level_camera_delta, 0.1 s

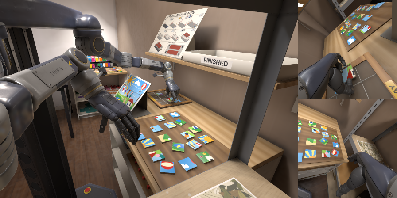R -91 283 402, 0 100 0, 97 0 -26, 96, tips 15 -12 123, 21 106 124, 4 106 125, -13 107 122, -28 104 102. L 158 424 997, 0 100 -1, -42 1 91, 28, tips 16 -17 107, 16 -77 108, 6 -44 65, -10 -43 57, -22 -41 52. Base. Camera 458, 0 39 92, 100 -1 0

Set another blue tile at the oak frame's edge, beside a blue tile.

R500500500500500500500 L497502512501503501485t500495499i501505499m500500500r500500500l500500500 B500500500
